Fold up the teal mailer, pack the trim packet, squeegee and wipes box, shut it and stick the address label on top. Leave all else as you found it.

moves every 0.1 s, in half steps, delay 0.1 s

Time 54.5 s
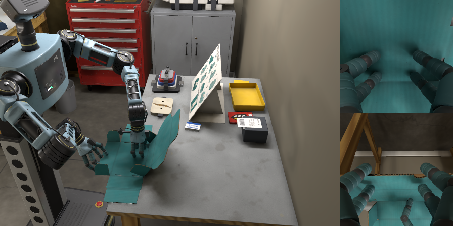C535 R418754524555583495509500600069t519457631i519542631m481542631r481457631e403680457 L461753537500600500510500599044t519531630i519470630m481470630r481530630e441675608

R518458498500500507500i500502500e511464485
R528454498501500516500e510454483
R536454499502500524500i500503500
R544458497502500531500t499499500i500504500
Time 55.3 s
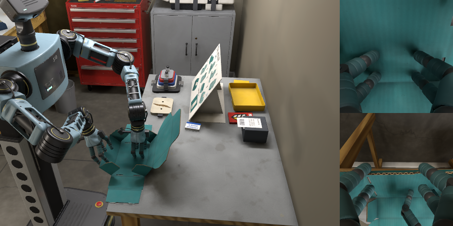C535 R426743522535593496508501600066t519457631i519539631m481543631r481457631e405668452 L461753537500600500510500599047t518532630i519469630m481468630r481532630e441675607

R550530502505502551500
R540546502505502541500i500511500
R528552503505502531500
R516548502503502520500t501501500
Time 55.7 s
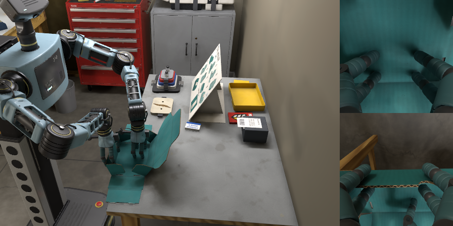C535 R433747522509600499508500600073t517456631i519546631m481543631r481457631e407666454 L461753537500600500510500599047t518532630i519469630m481468630r481532630e441675608

R507540500i500501500m500499500r500501500
R504530501t501505500i500490501m500492500r500508500
R503522500t501509499i500483500m500486499r500514499
R503518500t500510499i500481500m500484499r500517499
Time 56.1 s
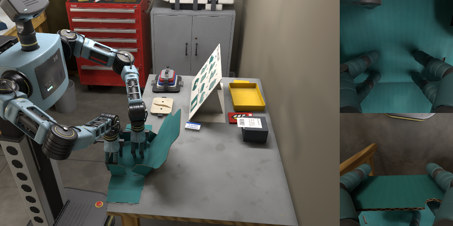C535 R434753522501600500508500600075t518458631i519548631m481542631r481457631e408669457 L461753538500600500510500599047t518532630i519469630m481468630r481532630e441675608

Rt500504500i500488500m500489500r500513500
Rt500499500i500496499m500494500r500508500
Rt500496501i500502500m500497501r500505501
Rt500495500i500505500m500499500r500504500
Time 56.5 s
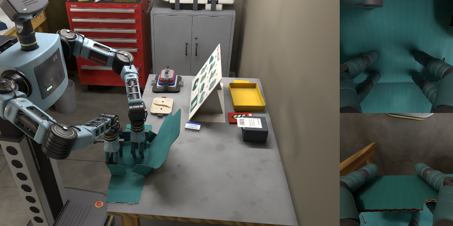C535 R435753523502600500508500600052t518465631i519533631m481539630r481459630e408669457 L461753538500600500510500599048t518532630i519468630m481467630r481532630e441675607

Ri500505501m500500501r500503501
Rt500497500i500505500m500501501r500501501 L498510503t500493500i500509500m500507500r500491500
Rt500498500i500504500 L498488503t500482498i500525495m500523496r500475495
Rt500498500m500501501r500500501 L496462505t500471491i500541484m500539485r500459484
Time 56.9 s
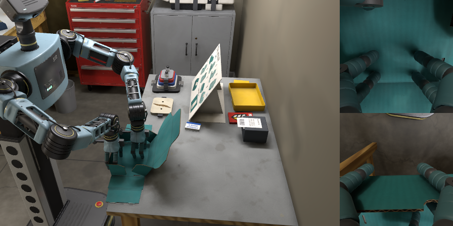C535 R435753522502600500508500600061t519460631i519538631m481539630r481459630e408669457 L461753538500600500510500599048t518532630i519468630m481467630r481532630e441675607

R500516500500506503500i500503500 L499424509t500470487i500543477m500543478r500457477
R499516502500508503500m500502501 L499394514494500501500t500512503i500484504m500487504r500516504e517450542
R498516503501508508500 L502392531473500503500
R498516503502506511500t500498500i500504500m500504501r500498501 L501420533466500505500i500474509m500479507
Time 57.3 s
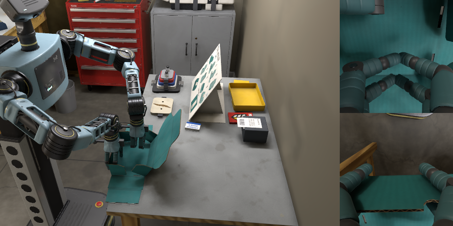C535 R435753522502600500510500600065t519459631i519540631m481540630r481459630e408670457 L461744539500600499510501599000t518510625i519498622m481493624r481505623e443671611

Rm500505501r500497501 L501454526
Ri500504499m500506501 Lr500505501
Ri500504499m500507501
Rm500509501
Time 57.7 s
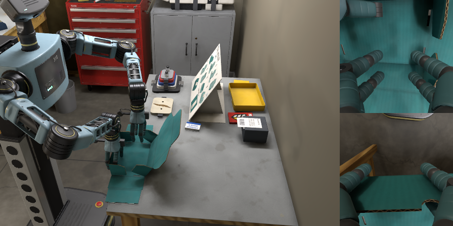C535 R435753523500600500511500599069t519457631i519542631m481538630r481457630e408670457 L461734543498599485510515598039t518528631i519473631m481473631r481527631e442667623

Rr500498502
Ri500502500m500510501
R500500500500500500500m500511501
Ri500501500m500512501
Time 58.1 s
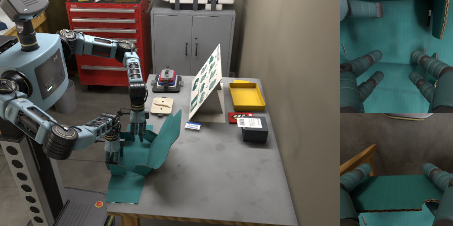C535 R435753523500600500511500599071t519457631i519544631m481539631r481458631e408670457 L461734542498599485510516598039t518528631i519472631m481472631r481528631e442667624

Rm500511501r500497501
Rm500506500
R497502500i500499500m500502500
R496506499503502507500m500497499 L496494505496500499500
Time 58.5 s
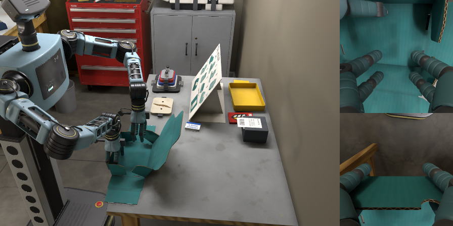C535 R435753523501600500511500599072t519457631i519545631m481550632r481457632e408670457 L461734543498599485510516598040t518528631i519472631m481472631r481528631e442667624

R492514497505504511500m500494499 L499484512486500499500
R491516496504504515500i500499500m500494499r500499500 L502474524466500503500
R491516496504504518500 L507462535444500506500
R492516497503504520500i500499500m500497500 L511462540425500508500
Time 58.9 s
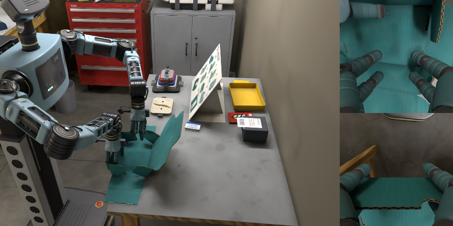C535 R435753523498600500512500599071t519457631i519544631m481546631r481456631e408670458 L461732544498598478510522597040t518528631i519472631m481472631r481528631e441667628

R494514498505502521500t500500501 L516466536415500508500
Ri500499500m500496501r500500501 L519474531413500508500
R492516497505502514500m500496501 L523478529410500509500
Rm500495501r500501500 L524494522416498506500
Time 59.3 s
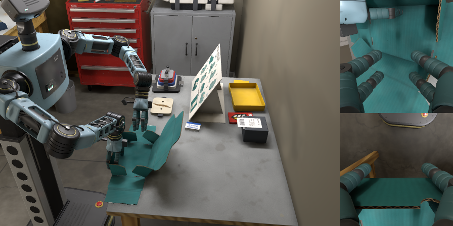C535 R435753523491600500512501599071t519457631i519543631m481545630r481455631e409670458 L463726549493580440508560579040t518528631i519472631m481472631r481528631e430671647

Rr500502501 L522518511429496506500
Rm500494502 L508532503448496504500
Rt500501499r500503501 L488530499
L473520500e479514509
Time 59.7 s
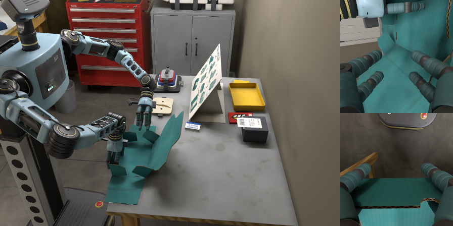C535 R435753523490599501512500599070t519457632i519543631m481545630r481455631e409670458 L466726551490550414505587549040t518528631i519472631m481472631r481528631e421679652

Rm500493501r500504501 L463512500e484500515
L460514501e485496517
L460516501
Rt500499500m500492501r500505501 L462522502500500500500
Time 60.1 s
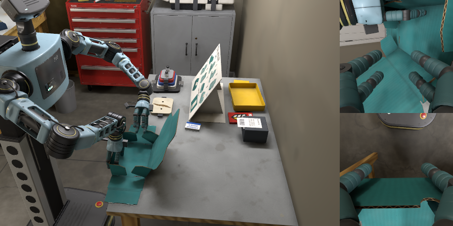C535 R435753523490599502512500599069t519458631i519543631m481545631r481455631e408670458 L461729551491544411505590544040t518528631i519472631m481472631r481528631e418681654

Rr500506502 L462524497
L467524494
Rm500491501r500507502 L477520491
L484516491
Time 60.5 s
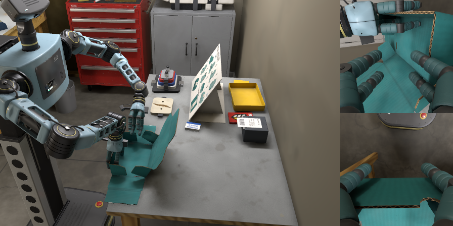C535 R435752523490599502512500599069t519457631i519543631m481545631r481455631e408670458 L456732551491544410505590543038t518526631i519472631m481472631r481528631e415682656

Lt501507501
Rm500490501r500508501 L491510496t501510502
Lt501513502
Ri500501500r500509501 Lt501514503
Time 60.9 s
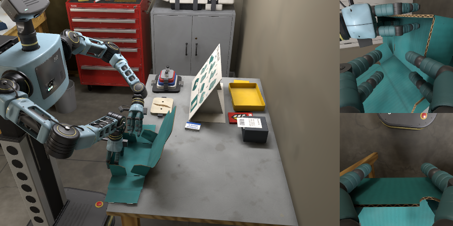C535 R435753523490599501512500599069t519457631i519543631m481545631r481455631e409670458 L455733550491544411505590544032t518520629i519472631m481472631r481528631e415682656

Rm500489501 Lt501516503
Rr500510501 Lt501516502
R494512495t500506501i500494501 Lt502516502
R494488495t500512500i500488500m500486500r500513500 Lt502516501
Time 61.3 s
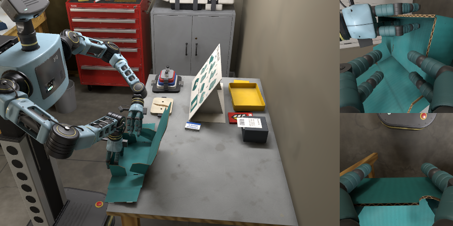C535 R435753523490599502512500599070t519457631i519543631m481545631r481455631e408670458 L454733550491544411505590544035t518523631i519472631m481472631r481528631e415682656

R491460496m500487500 Lt501517501
R492438497t500505500i500496500m500489500r500510500 Lt501518501
R493424500t500502500i500497500
R492424501t500512497i500482496m500483496r500517496
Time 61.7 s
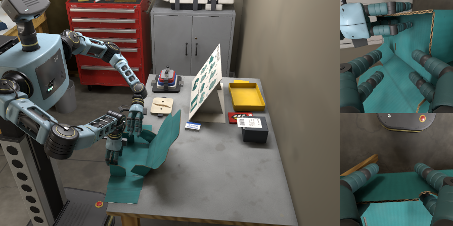C535 R434748522488599502513499599049t519468631i519533631m481533631r481467631e408669457 L454734550491545411504589544042t519530631i519472631m481472631r481528631e415682656

R492426494500500500500t500523494i500467489m500469490r500531490e497464480 Lt500511500
R486424455510500493500t500499500i500501500m500502500r500499500e459454433 Lt500510500
R477420409523498482500 Lt500509500
R471428370534498477500t500486503
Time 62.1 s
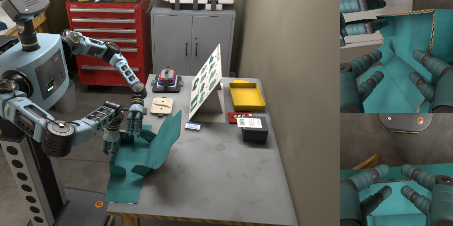C535 R433736521488599503513498599013t519483628i519512626m481513627r481487627e407663452 L454733550491544411505590544043t519531631i519472631m481472631r481528631e415682656

R469442349541498478500 Lt499509501
R474468338547500482500 Lt499508501
R480494333553500489500
R486514329556500491500r500499500 Lt500507501
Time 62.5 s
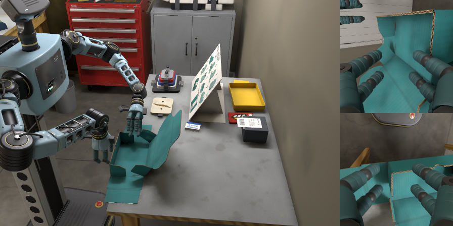C535 R429726500499597524511476597045t519469631i519530631m481531631r481470631e380657431 L454733550491545411505589544043t518531631i519472631m481472631r481528631e415682656

R487528330556500491500
R485560343550500492500 Lt501506500
R481592363543502492500
R478618380539502494500 Lt501505500
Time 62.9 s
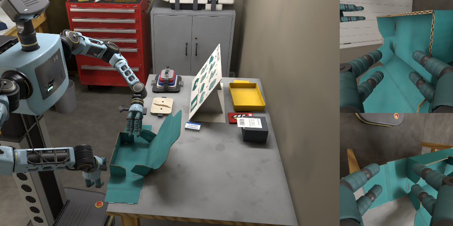C535 R427730475503585552509448585046t519469631i519531631m481531631r481469631e357655425 L454734550491545411505589544042t518530632i519472631m481472631r481528631e415682656

R476624394534500495500e542546511 L496506499
R481592424524500495500
R489552457
Lt500505501
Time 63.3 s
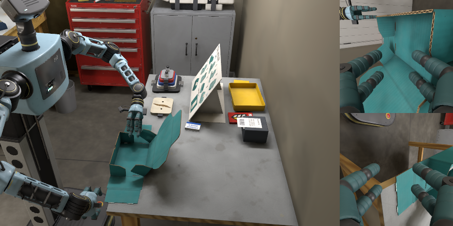C535 R424748457505572569508431572046t519469631i519531631m481531631r481469631e361661426 L454734550491545411505589544041t519529631i519472631m481472631r481528631e415682656

hold
hold
hold
R508538503508496499500
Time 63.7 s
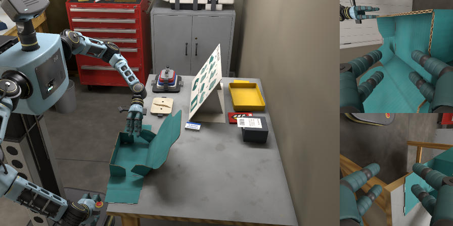C535 R423750455506571570508430571046t519469631i519531631m481531631r481469631e362662427 L454734550491545411505590544040t519528631i519472631m481472631r481528631e415682656

R515576503520494497500
R517604510530494497500e581614556
R515606521532498496500e574630576
R507578542525500496500e541600559
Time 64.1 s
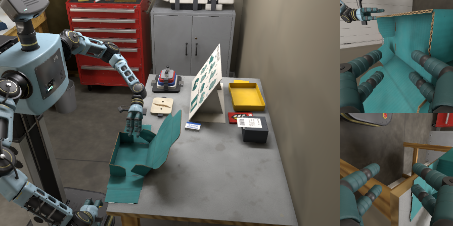C535 R425759455504565576505424565046t519469631i519531631m481531631r481469631e369671430 L454734550491545411505590544040t519528631i519472631m481472631r481528631e415682656

R502540558e505554531
R500500554504502498500e477510498 Lt499505500
R499472542496500499500e465484480
R500450524490500500500
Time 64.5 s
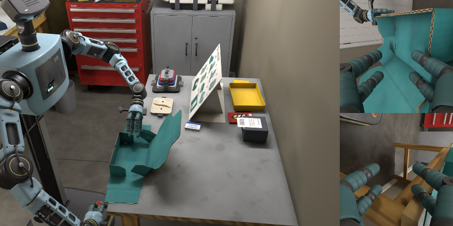C535 R426768462505556583504417556046t519469631i519531631m481531631r481469631e373683437 L454734550491545411505590544040t519528631i519472631m481472631r481528631e415682656

R502434514486500499500
R502422511482500502500
R501414513477500501500 Lt501506501
R499412519476500502500
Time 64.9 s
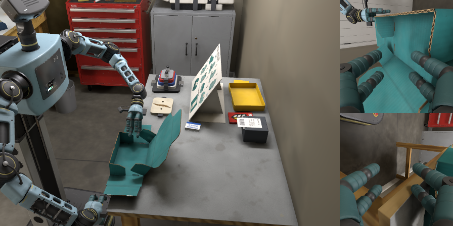C535 R427759465505562578504421562046t519469631i519531631m481531631r481469631e366675431 L454734550491544411505590544040t518528631i519472631m481472631r481528631e415682656

R500412527476498502500
R501418536477492501500
R507424542480484500500
R512432548486478499500
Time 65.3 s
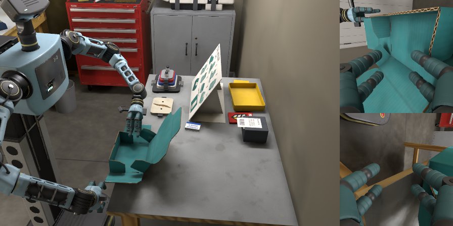C535 R427746468504572569504430572046t519469631i519531631m481531631r481469631e360665427 L454734550491544411505590544040t519528631i519472631m481472631r481528631e415682656

R517440555490476500500m500501501
R527448559493474500500
R535458557493476500500
R528470543496482499500
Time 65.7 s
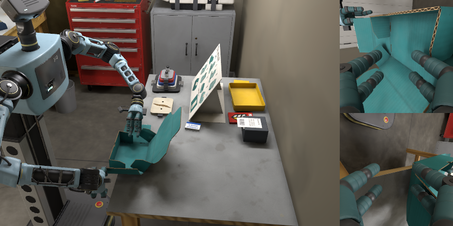C535 R429736476496577564495436577046t519469631i519531631m481531631r481469631e362663427 L454734550491545411505590544040t519528631i519472631m481472631r481528631e415682656

Rm500501500
hold
Lt500505500
hold
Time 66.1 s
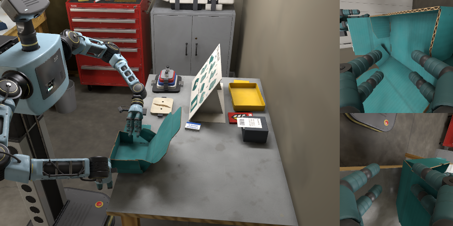C535 R433732481491578562489437577046t519469631i519531631m481531632r481469631e367665428 L454734550491545411504590544040t519528631i519472631m481472631r481528631e415682656

hold
R515494523497498500500m500502499e525500506
R531490542496496499500 Lt500505501
R541490559496500499500 Lr500501501
R542494565497506500500
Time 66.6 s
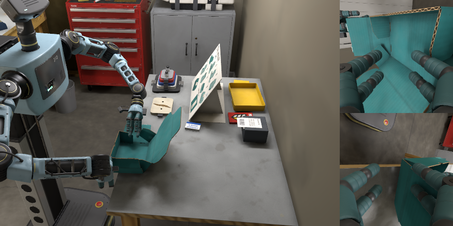C535 R435732483491578561488438578046t519469631i519531631m481530631r481469631e370665429 L454734550491545411505590544040t519528631i519472631m481472631r481528631e415682656

R534502569498518499500
R524510572498528499500
R516524573494532498500
R509534573488532499500m500503501 Lt500504501
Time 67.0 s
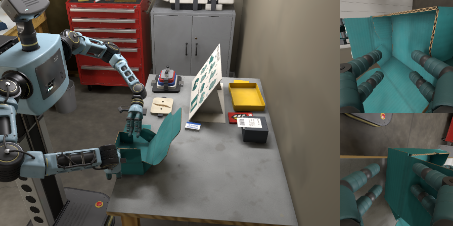C535 R441732494495579561494439579046t519469631i519531631m481530630r481469631e376667431 L454734550491545411505590544040t519528631i519472631m481472631r481528632e415682656

R505546565476522500500
R502552556464512501500e554508527 Lr500500499
R499550539454506502500 Lt500502500
R500542524450502501500 Lt500499499
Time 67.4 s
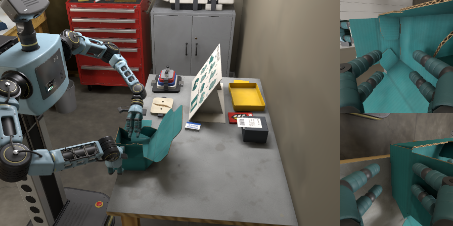C535 R442738504502585552505448585045t519469631i519530631m481531631r481469631e381669434 L454734550491544411505590544043t519531632i519472631m481472631r481528632e415682656

R499530514447500501500 Lt500497499
R500520510446500503500m500499500 Lt500496499
R499514509446500503500m500498500
R500510507452500502500
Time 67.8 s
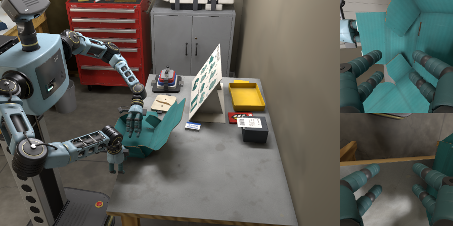C535 R442745507501596527506473596046t519469631i519531631m481533631r481469631e391670439 L454734550491544411505590544041t519529631i519472631m481472631r481528631e415683656

R499506504466500500500
hold
hold
R498500499497500500500
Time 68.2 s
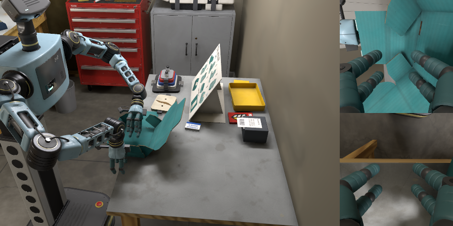C535 R443746507500600506506494600046t519469631i519531631m481531631r481469631e398670445 L454734550491544411504590544040t519528631i519472631m481472631r481528631e415683656

Rm500499499
hold
Rt500505500i500495500m500494499r500505500
R499504502497500500500m500495500
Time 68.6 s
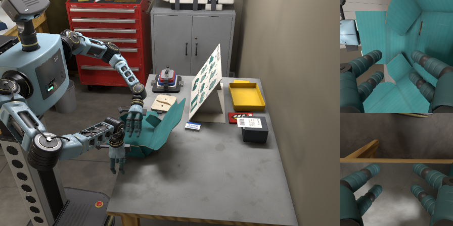C535 R443746507500600505506495600046t519469631i519531631m481530631r481469631e398670446 L454734550491544411505590544040t519528631i519472631m481472631r481528631e415683656

R497510500493500500500i500495500
R497516498492500501500t500505500i500495500m500496500r500505500
R497520493492500501500t500505500i500495500m500496500r500505500
R497520493i500495500m500496500
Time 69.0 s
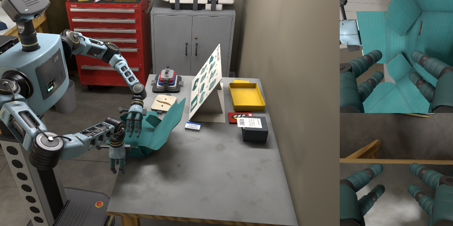C535 R443748507500600502506498600035t519474631i519525631m481525631r481474631e399670447 L454734550491544411505590544040t519528631i519472631m481472631r481528631e415683656

R497520493t500505500i500495500m500496500r500505500
R499516492498500499500t500504500i500495500m500496500r500504500
R497512490t500504500i500495500m500496500r500504500
Rt500505500i500495500m500496500r500504500
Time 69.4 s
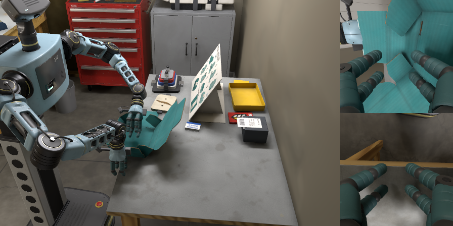C535 R443751506499600500506500600023t519480631i519520631m481520631r481480631e400671448 L454734550491544411505590544040t519528631i519472631m481472631r481528631e415683656

R496502492i500495500m500496500r500504500
R497500493501500496500t500504500i500495500m500496500r500504500
R496498492499500492500t500505500i500495500m500496500r500504500
R495498494499500484500i500495500m500502500r500504500
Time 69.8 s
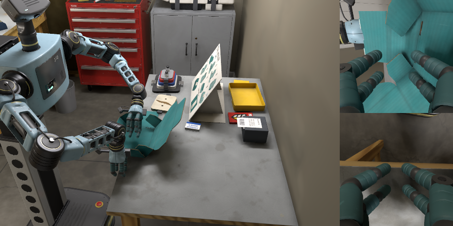C535 R442752504500600500506500600013t519485631i519514631m481516631r481484631e399671447 L454734550491544411505590544040t519528631i519472631m481472631r481528631e415683656

R495496494498500476500t500505500i500495500r500504500
R494496495498500472500t500505500i500495500r500504500
R495494496498500469500t500505500i500495500r500504500
R496494499499500474500t500505500i500495500r500504500
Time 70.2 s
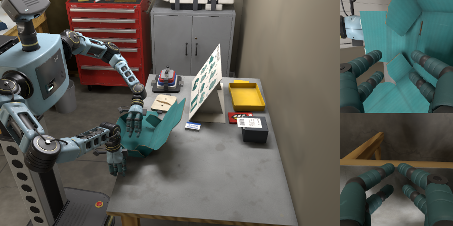C535 R442751503511599499506501600002t519491631i519509631m481517631r481488631e396671444 L454734550491544411505590544040t519528631i519472631m481472631r481528631e415683656

R496494499500500480500t500503499i500494498m500494499r500505498
Rt500513493i500479488m500478491r500520490
R497498500t500509495i500485492m500485495r500512494
Rt500503499i500495498m500499500r500500501
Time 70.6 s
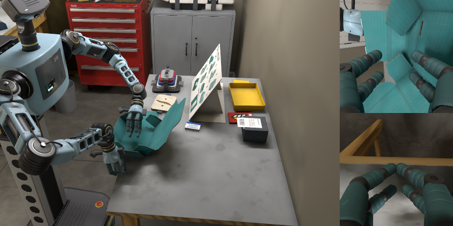C535 R442751503523597498506500600000t519494631i519506631m481512629r481496629e393671442 L454734550491544411505590544040t519528631i519472631m481472631r481528631e415683656

Rt500502499i500496498m500502501
Rt500502499i500496498r500498501
Rt500502499
hold
Ri500496498
R498498499
R497498498t500502499
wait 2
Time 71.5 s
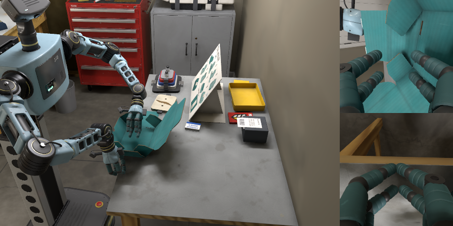C535 R442751503524597498507500600000t519493631i519506631m481511629r481495629e393671442 L454734550491544411505590544040t519528631i519472631m481472631r481528631e415683656

hold
R477494491t500501499i500497498 L504502518524504498500t500506500i500494500m500494500r500506500
R450486481500502500500t500492501i500507501m500507502r500491502e472484474 L511504535549508494500t500508500i500492500m500492500r500508500
R409476479500512510500t500475502i500525502m500521503r500474503 L517506552569510490500
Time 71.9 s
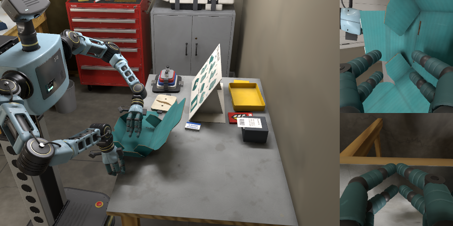C535 R441750502524597498507500600000t519493631i519506631m481511629r481495629e392671441 L454735551490549413505587548045t519531631i519470631m481470631r481530631e415682656

R381468483502520521500t500466501i500536501m500530502r500464502 L519510556578510487500
R383464494501516526500t500471499i500532499m500526500r500469500 L523518554581506487500
R405462505502504524500i500520498 L526526549582504485500
R431464517502494518500 L528536543582502485500
